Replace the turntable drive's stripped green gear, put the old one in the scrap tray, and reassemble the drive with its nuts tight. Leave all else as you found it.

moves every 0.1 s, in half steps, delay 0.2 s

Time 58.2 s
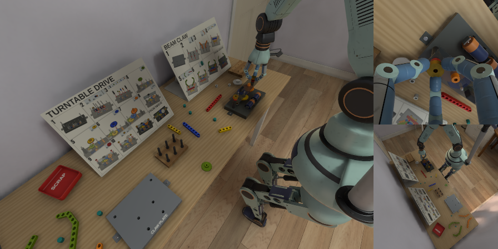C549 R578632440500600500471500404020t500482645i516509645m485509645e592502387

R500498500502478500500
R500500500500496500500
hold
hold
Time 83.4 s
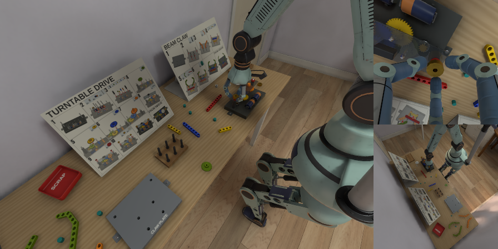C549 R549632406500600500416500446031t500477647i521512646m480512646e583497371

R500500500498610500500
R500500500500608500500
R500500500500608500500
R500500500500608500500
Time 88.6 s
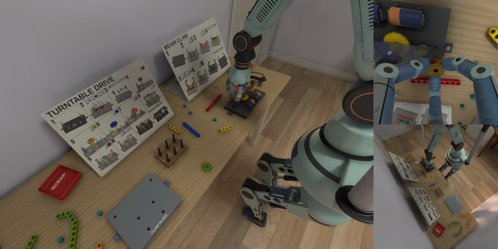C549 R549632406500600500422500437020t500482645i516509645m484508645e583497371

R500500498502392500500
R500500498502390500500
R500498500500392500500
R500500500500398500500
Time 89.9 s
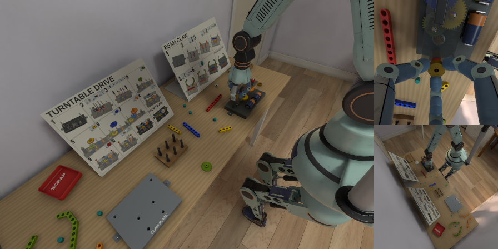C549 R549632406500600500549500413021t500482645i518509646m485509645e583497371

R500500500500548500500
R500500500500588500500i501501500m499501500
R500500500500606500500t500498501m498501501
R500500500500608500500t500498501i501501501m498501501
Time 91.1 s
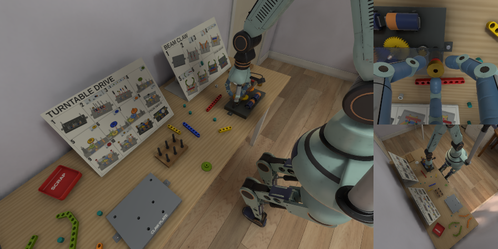C549 R549632406500600500402500483032t500475646i521512647m479512646e583497371

R500500500500610500500
R500500500498608500500
R500500500498610500500
R502500500500612500500
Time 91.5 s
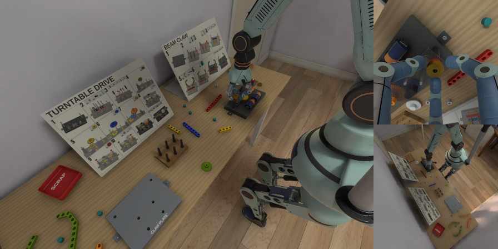C549 R549632406500600500427500568032t500475646i521512647m479512646e583497371

R502500500500610500500
R500500500500608500500
R498500500500608500500
R500500500500610500500
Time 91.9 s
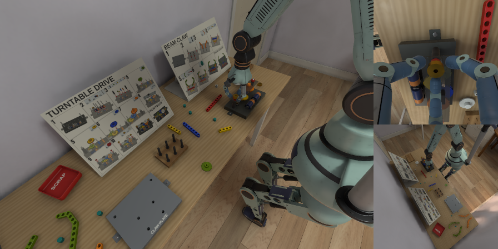C549 R549632406500600500491500600032t500475646i521512647m479512646e583497371

R500500500500610500500
R500500500500612500500
R500500498500610500500
R500500500500608500500
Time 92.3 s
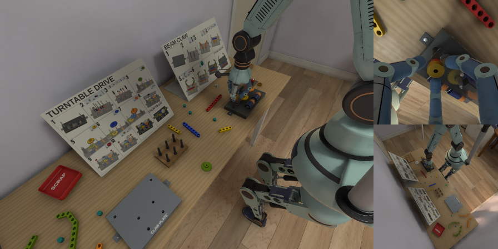C549 R549632406500600500575500566032t500475646i521512647m479512646e583497371

R500500500500610500500
R500500500500610500500
R500500500500610500500
R500500500500600500500
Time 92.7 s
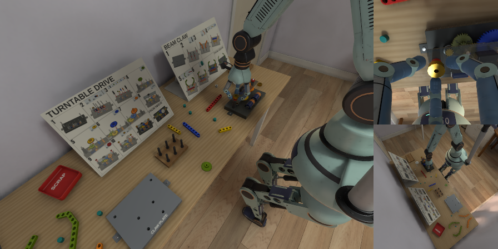C549 R549632406500600500600500500032t500475646i521512647m479512646e583497371

R500500500500566500500
hold
hold
hold
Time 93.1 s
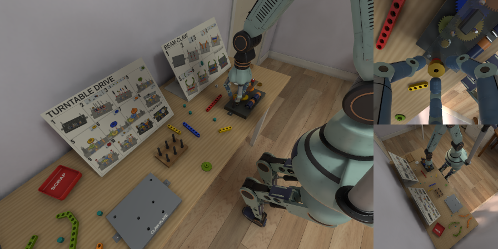C549 R549632406500600500583500445032t500475646i521512647m479512646e583497371

R500500500500498500500t500511500i490494500m510495500
R500500500500496500500t500503499i495497498m504498499
R500500500500494500500t500503500i496497500m503498500
R500500500500494500500t500502499i496497498m503498499
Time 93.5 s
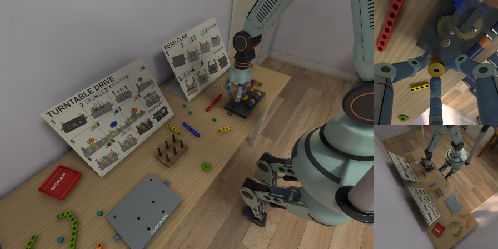C549 R549632406500600500584500446023t500481647i517510647m483510647e583497371

R500500500500494500500t500508498i489494496m510495496
R500500500500488500500t500513495i484490491m515491492
R500500500500452500500t500514494i482489490m517491491
R500500500502412500500t500509496i488492493m512494494
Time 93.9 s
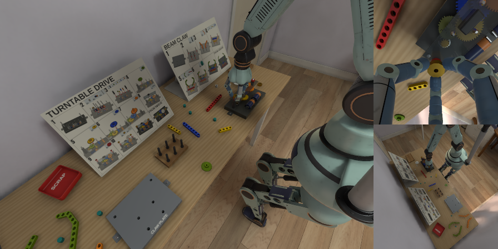C549 R549632406500600500587500451020t500482646i516510647m484509646e583497371

R500498500502394500500t500509496i487491493m513494494
R500498500500392500500t500511495i486490492m515493492
R500500500500390500500t500512494i485488491m516492491
R500500500500390500500t500513494i484488490m517492491
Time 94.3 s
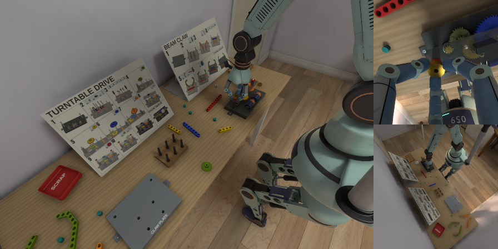C549 R549632406500600500598500521020t500482646i515510647m484508646e583497371

R500498500500392500500
R498498500500390500500
R498498500500392500500
R500498500500392500500
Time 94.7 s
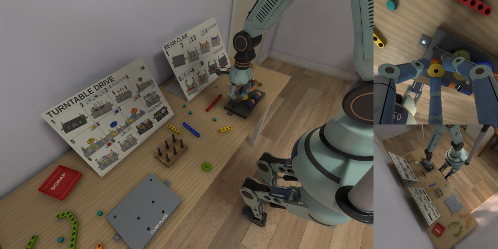C549 R549632406500600500550500586020t500483646i515510647m484509646e583497371

R500500500500390500500
R498498500500392500500
R498498500500390500500
R498500500500390500500
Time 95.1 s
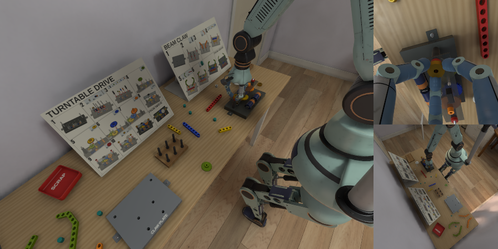C549 R550632406500600500472500596020t500482646i515510647m484508646e583497371

R498498500500392500500i485487491m518493491
R498498500500390500500
R500500500500390500500
R500500498500392500500
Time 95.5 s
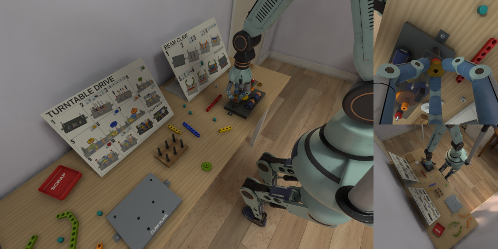C549 R550632406500600500410500544020t500482646i515509647m484509646e583497371

R500498498500390500500
R500498498500392500500
R500500498500392500500
R500500498500390500500i484490491m516491491
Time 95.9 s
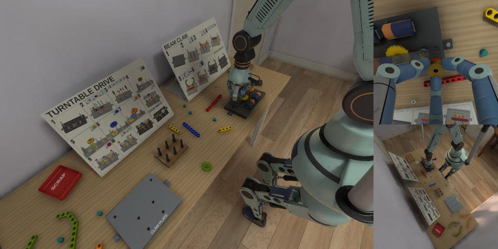C549 R549632406500600500410500456020t500482646i516509647m485509646e583497371

R500498498500392500500
R500498498500392500500
R500500500500390500500
R500500500500392500500
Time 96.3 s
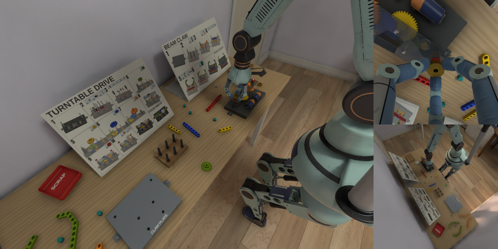C549 R549632406500600500462500407020t500482646i516509647m485509646e583497371

R500498498500394500500
R500498498500400500500
R500500500500436500500
hold
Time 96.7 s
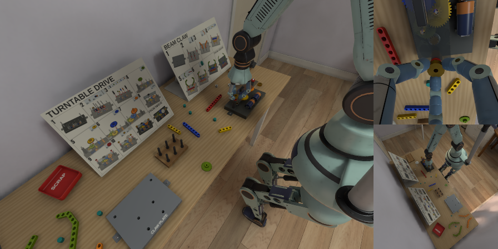C549 R549632406500600500539500408020t500482646i515510647m485508646e583497371

Rt500511495i487490492m514494493
Rt500509496i489491494m512495495
Rt500507497i492493496m509496496
R500500500500502500500t500502499i497498499m503498499
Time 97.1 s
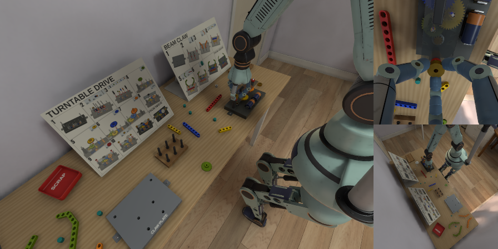C549 R549632406500600500548500412020t500482646i516510647m485509646e583497371

R500500500500504500500t500499500i500501500m499500500
R500500500500506500500t500497500i502502500m497501500
R500500500500512500500t500495500i504502500m496502500
R500500500500548500500t500494500i505503499m495503500
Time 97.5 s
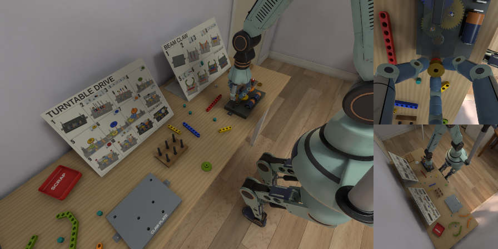C549 R549632406500600500545500411025t500479647i518511647m482510647e583497371

R500500500500588500500t500497500i504502499m497502500
R500500500500604500500i502501500
R500500500500608500500
R500500500500608500500i500499500
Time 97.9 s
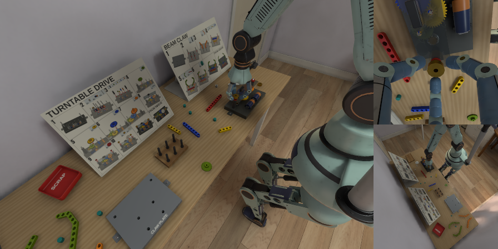C549 R549632406500600500483500402033t500475647i522513647m479512647e583497371

R500500500500608500500
R500500500500610500500
R500500500500608500500
R500500500500610500500
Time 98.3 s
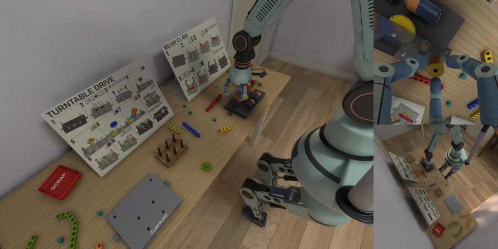C549 R549632406500600500422500437033t500475647i522512647m479512647e583497371

R500500500500610500500
R500500500500610502500
R500500500500608502500
R500500500498608500500
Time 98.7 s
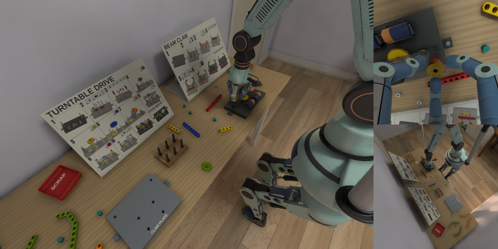C549 R549632406500600500401500515033t500475647i522512647m479512647e583497371

R500500500498610500500
R500500500500608500500
R500500500500610500500
R500500500500608500500
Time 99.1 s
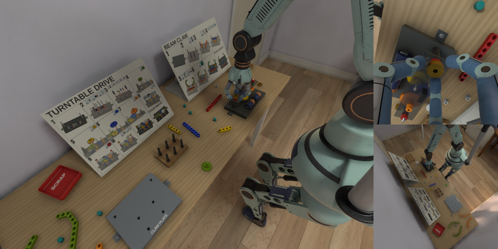C549 R549632406500600500443500582033t500475647i522512647m479512647e583497371

R500500500500610500500
R500500500500610500500
R500500500500610500500
R500500500500608500500
